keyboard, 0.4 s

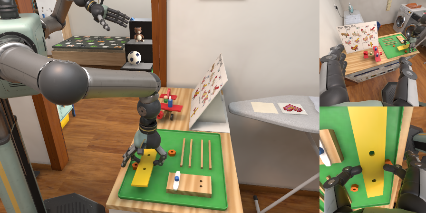R -56 607 700, -7 100 0, -99 -7 15, 46, tips 0 -33 130, 23 81 144, 0 31 132, -23 88 141. L -213 212 1260, 79 48 -39, -47 6 -88, 126, tips 0 76 145, 23 -74 147, 0 -74 147, -23 -74 147. Base. Camera 659, -1 47 88, 100 1 0

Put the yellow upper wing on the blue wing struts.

R> r18 w24 e7 l4 x15 index 0 -1 0 ring 0 -1 1
